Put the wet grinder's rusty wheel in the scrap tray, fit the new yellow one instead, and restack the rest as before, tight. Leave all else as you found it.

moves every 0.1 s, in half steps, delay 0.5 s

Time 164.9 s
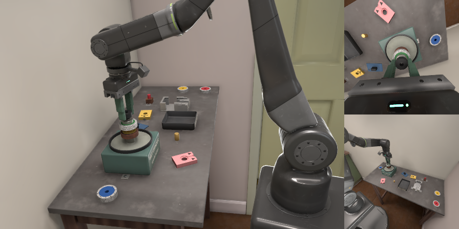C525 R460594447499600500454500411032e538498413

R502498498500504500500
R504498498500538500500
R504498500500580500500
R502498500500606500500
R502498500500612500500
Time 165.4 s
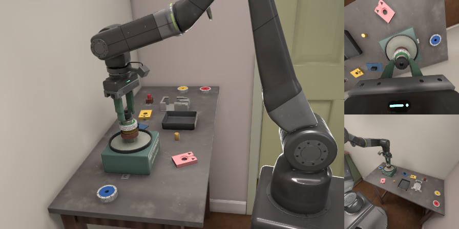C525 R459594447499600500454500411042e538498413

R502500500500612500500
R502500500500612500500
R502498500500612500500
R502498498500612500500
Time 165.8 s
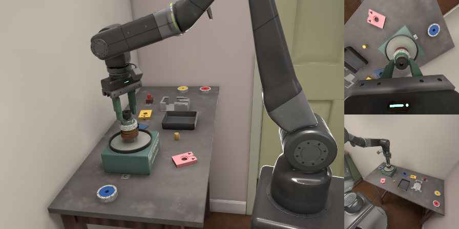C525 R460594447500600500424500435042e538498413

R504498498500612500500
R504498500500612500500
R502498500500612500500
R502500500500612500500
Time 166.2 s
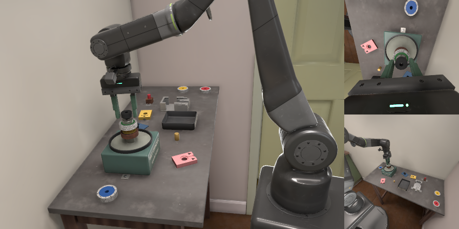C525 R460594447500600500401500511042e537498413

R502500500500612500500
R502498500500612500500
R502498500500612500500
R502498500500612500500
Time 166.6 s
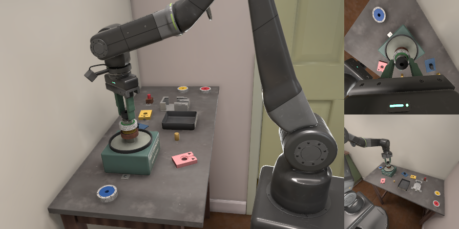C525 R460594447500600500441500581042e537498413

R502498498500612500500
R502498498500612500500
R502500500500612500500
R502500500500614502500
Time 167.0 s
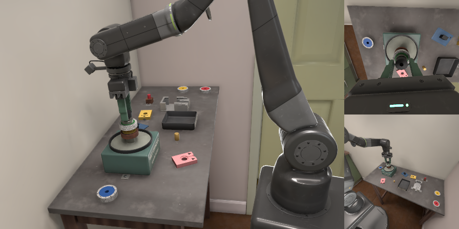C525 R460594447501600500519500598042e537498413

R502498500500614502500
R504498498500612500500
R504498500500612500500
R502500500500612500500
